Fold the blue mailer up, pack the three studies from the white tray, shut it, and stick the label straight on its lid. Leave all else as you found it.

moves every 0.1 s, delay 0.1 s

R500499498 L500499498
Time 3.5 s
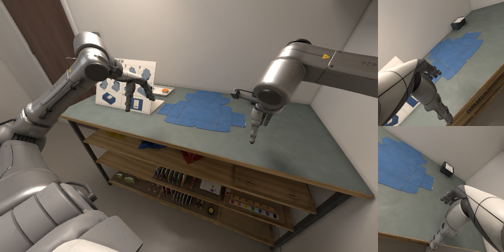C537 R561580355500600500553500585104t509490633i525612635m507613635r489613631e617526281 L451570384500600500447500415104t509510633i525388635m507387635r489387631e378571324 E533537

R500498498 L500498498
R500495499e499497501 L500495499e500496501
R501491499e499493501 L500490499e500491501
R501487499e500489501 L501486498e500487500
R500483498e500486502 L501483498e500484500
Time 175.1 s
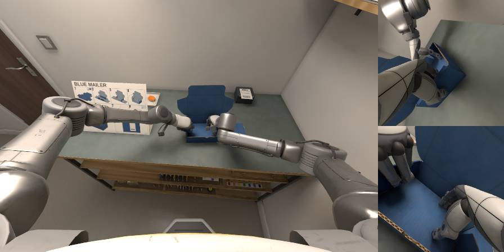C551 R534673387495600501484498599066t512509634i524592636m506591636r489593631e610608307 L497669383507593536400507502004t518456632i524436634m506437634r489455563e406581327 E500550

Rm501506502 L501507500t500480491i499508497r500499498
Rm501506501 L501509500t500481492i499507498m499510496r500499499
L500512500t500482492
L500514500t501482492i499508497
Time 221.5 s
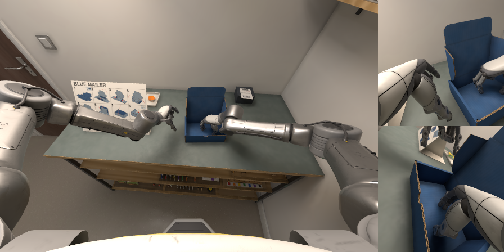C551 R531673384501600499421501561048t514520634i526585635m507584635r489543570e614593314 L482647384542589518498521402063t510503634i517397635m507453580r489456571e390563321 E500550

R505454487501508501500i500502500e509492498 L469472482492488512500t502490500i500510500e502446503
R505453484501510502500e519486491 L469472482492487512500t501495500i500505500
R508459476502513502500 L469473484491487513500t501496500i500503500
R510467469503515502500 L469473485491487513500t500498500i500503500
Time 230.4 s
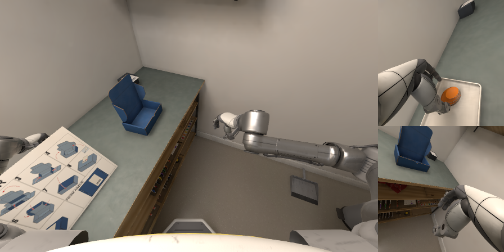C551 R540640359496600508455491589051t513517634i525584635m507585635r489543571e635593294 L326664343500600501540501408042t512489634i516410636m507453580r490456571e349555256 E500550

hold
hold
hold
hold
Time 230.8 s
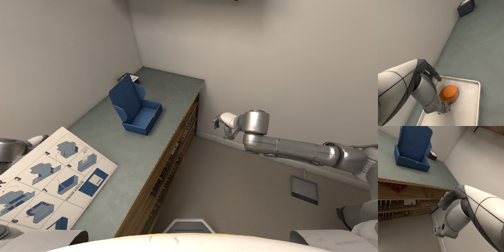C551 R540640359496600508455491589051t513517634i525584635m507585635r489543571e635593294 L326665343500600501540501408042t512489634i516410636m507453580r490456571e349556256 E500550

hold
L502498500
L502498500
hold
hold
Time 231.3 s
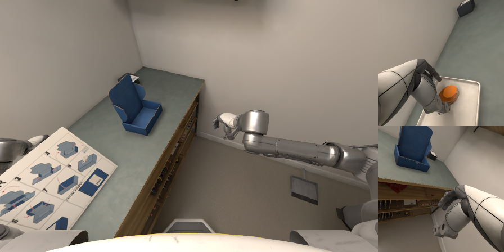C551 R540640359496600508455491589051t513517634i525584635m507585635r489543571e635593294 L326665343500600501540501408042t512489634i516410636m507453580r490456571e349556256 E500550

L501508499500502500500
L500518500500504500500
L500520499
L500515498
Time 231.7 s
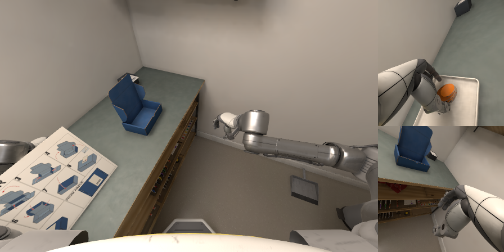C551 R540640359496600508455491589051t513517634i525584635m507585635r489543571e635593294 L326670344500600501537501407042t512489634i516410636m507453580r490456571e349561256 E500550

L501508498
hold
hold
hold
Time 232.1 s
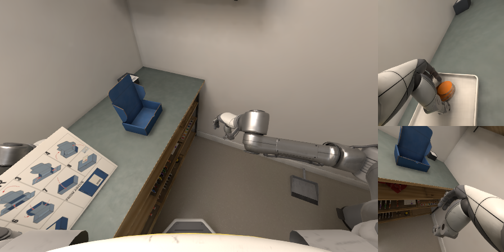C551 R540640359496600508455490589051t513517634i525584635m507585635r489543571e634593294 L325673344500600501537501407042t512489634i516410636m507453580r490456571e349565256 E500550

Lt500498500i500501500
Lt501495500i500505500
hold
Lt501496500
Li500505500
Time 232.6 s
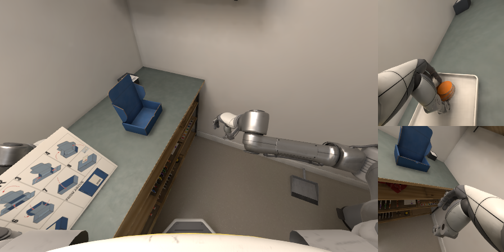C551 R540640359496600508455491589051t513517634i525584635m507585635r489543571e634593294 L325673344500600501537501407038t512487634i516414636m507453580r490456571e349565256 E500550

Li500505500
Lt501497500i500505500
Li500505500
Li500505500
Lt500497500i500506500
L501501498500501500500t500496500i500506500
Li500506499
L501501498t500496500i500507499
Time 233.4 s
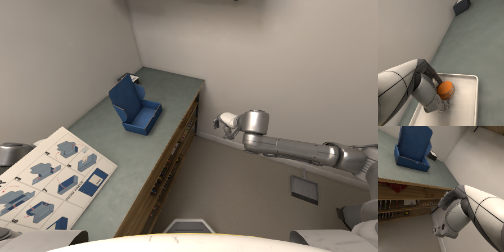C551 R540640359496600508455491589051t513517634i525584635m507585635r489543571e634593294 L325673344500600501536501407032t513484634i516420636m507453580r490456571e349566256 E500550

Lt500497500i501506499
Lt500492500i501509499m500500497r499500497
Lt500491499
Lt500491499i501510498m500500496r500500497
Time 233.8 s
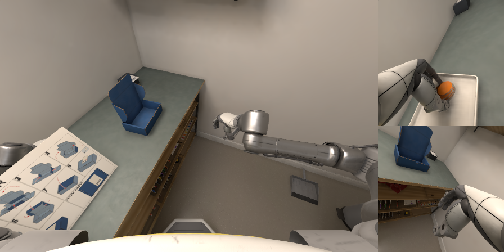C551 R540640359496600508455491589051t513517634i525584635m507585635r489543571e634593294 L325673344500600501536501407030t513484634i516422636m507453578r489456570e349566256 E500550

Lt501490499i501510498m500500497r500500497
Lt501490499m500500497r500500497
Lt501490499m500500497r500500497
Lt501490499m500500497r500499497
L501499498
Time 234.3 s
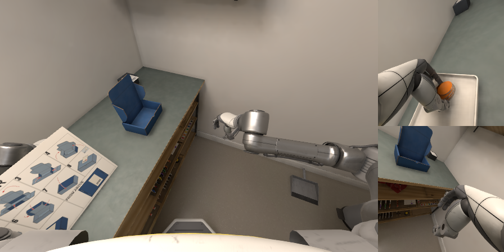C551 R540640359496600508455491589051t513517634i525584635m507585635r489543571e634593294 L325673344500600501536501407030t513483634i516423635m507453574r489456565e349566256 E500550

L501492498t501490499m500500497r500499497
L501482499
L502468501t501490499m500500497r500499498
L505458505
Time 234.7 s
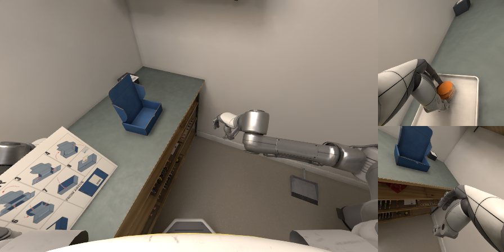C551 R540640359496600508455491589051t513517634i525584635m507585635r489543571e635593294 L326670344500600501536501407030t513483634i516423635m507453570r489455562e350562255 E500550

L511455515t501490499m500499498r500499499
L516457525
L518459530500501500500e508466523
L519459531e508472521
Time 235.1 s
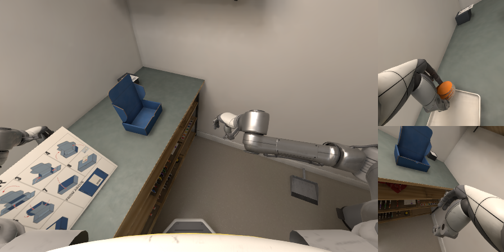C551 R540640359496600508455490589051t513517634i525584635m507585635r489543571e635593294 L330653351500600501536501407030t513483634i516423635m507452568r489454561e350545261 E500550

L520460531e509474521
L522460531e510475522
L529463529e508483517
L536468524
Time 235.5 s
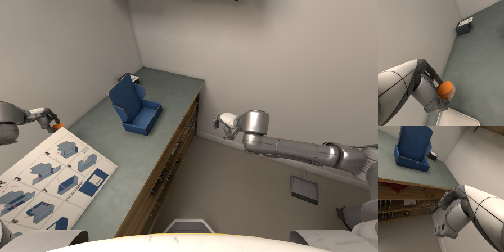C551 R540640359496600508455491589051t513517634i525584635m507585635r489543571e635593294 L337636364500600502535501406030t513483634i516423635m507452568r489454561e353534268 E500550

L545482512499499501500
L552495500500498501500
L553506490500497500500
L552512485500497499500
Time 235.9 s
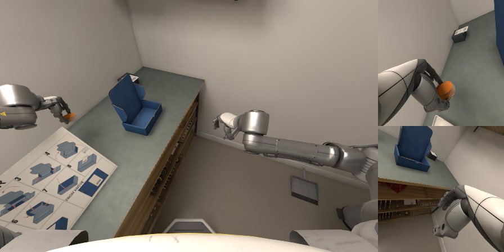C551 R540640359496600508455491589051t513517634i525584635m507585635r489543571e634593293 L355628370499600501537501407030t513483634i516423635m507452568r489454561e354531270 E500550

L552514484500497500500e503507513
L552514484500497500500
L552513486500497499500
L553514486499497499500
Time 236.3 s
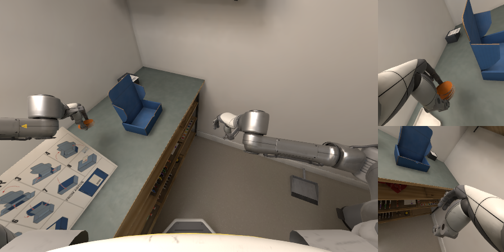C551 R540640359496600508455491589051t513517634i525584635m507585635r489543571e634593294 L377634365499600502542502409030t513483634i516423635m507452568r489454561e355534274 E500550

L553515490499497500500e511513532
L553514496500497500500e516516538
L553514503500496500500e521519543
L552514509499496500500e526520546
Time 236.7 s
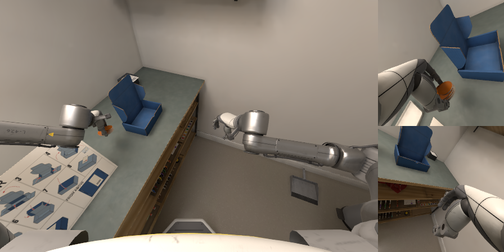C551 R540641359496600508455491589051t513517634i525584635m507585635r489543571e634593294 L400640361499600502546502411030t513483634i516423635m507452568r489454561e359540286 E500550

L552513514500497500500e529520546
L550513517500497500500e534520545
L543514524500497500500e537518542
L535513534500497500500
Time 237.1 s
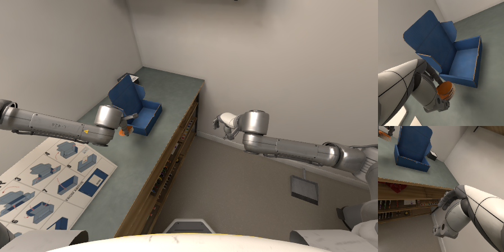C551 R540641359496600508455491589051t513517634i525584635m507585635r489543571e634593293 L421647367499600501551501414030t513483634i516423635m507452568r489454561e371549305 E500550

L518510543
L503508548
L495505545e520507516
L493503536e517504513
